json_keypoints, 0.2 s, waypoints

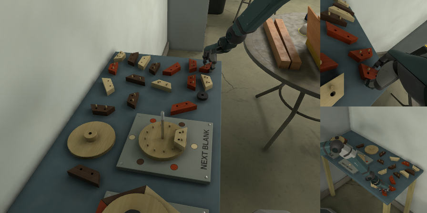R 650 -331 19, 4 4 -100, 82 -58 1, 21, tips 15 22 124, 15 71 125, 7 44 71. Base. Camera 309 599 631, 41 -62 -66, -84 -54 -1
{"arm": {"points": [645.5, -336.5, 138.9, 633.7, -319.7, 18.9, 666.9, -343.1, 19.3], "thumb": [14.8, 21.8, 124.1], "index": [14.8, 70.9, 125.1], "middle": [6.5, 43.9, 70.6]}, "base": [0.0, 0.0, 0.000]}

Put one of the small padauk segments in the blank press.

{"arm": {"points": [620.8, -351.1, 134.7, 637.9, -321.7, 18.9, 654.1, -341.7, 19.0], "thumb": [15.1, 24.9, 123.6], "index": [15.0, 67.5, 124.5], "middle": [6.5, 43.9, 70.4]}}
